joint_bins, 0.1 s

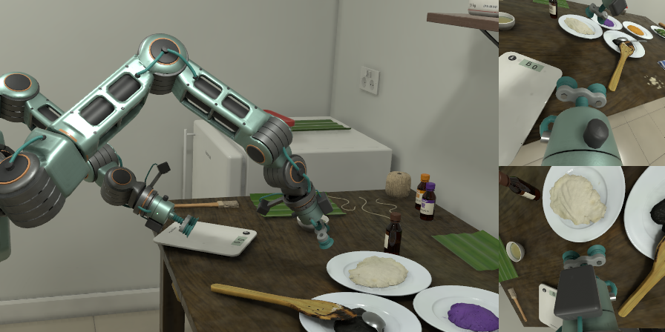R joints 125 5 -54 97 -35 2 44, 563 -597 107, 47 -32 -82, -81 -54 -24, 40. L joints 104 -14 62 88 4 22 119, 473 -321 95, 32 -85 -43, -94 -35 -1, 40. Torso joints 535. Camera -709 -1088 641, 85 45 -27, 48 -87 4

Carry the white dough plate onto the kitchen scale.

128 129 128 126 128 125 129 255 128 128 128 128 128 128 128 255 128
